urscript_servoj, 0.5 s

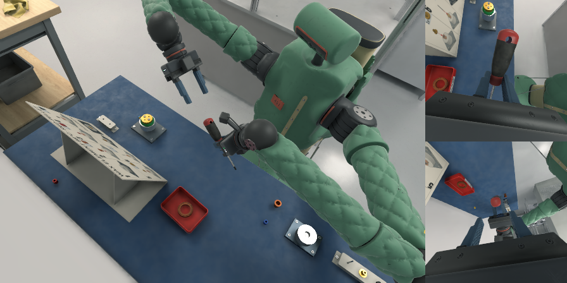R joints -43 119 74 123 145 -61 -34, 548 -137 312, -1 71 -71, -100 -1 0, 58. L joints 104 45 -78 128 -67 65 -2, 544 -13 190, 0 -59 -81, -100 -3 2, 25. Torso joints 453. Base. Camera 936 282 900, -43 -36 -82, -73 68 8
servoj([-0.7534, 2.0809, 1.2957, 2.1405, 2.5387, -1.0562, -0.5869]) # right
rq_move(122) # right
servoj([1.8076, 0.7776, -1.3607, 2.2286, -1.1678, 1.1281, -0.0402]) # left
rq_move(196) # left
set_torso([0.453])
set_base([0.000, 0.000, 0.0000])

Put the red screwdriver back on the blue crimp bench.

servoj([-0.7601, 2.0736, 1.3132, 2.1313, 2.5408, -1.0787, -0.5856]) # right
servoj([1.9132, 0.7461, -1.5623, 2.2754, -1.2299, 1.4574, 0.1239]) # left
rq_move(255) # left
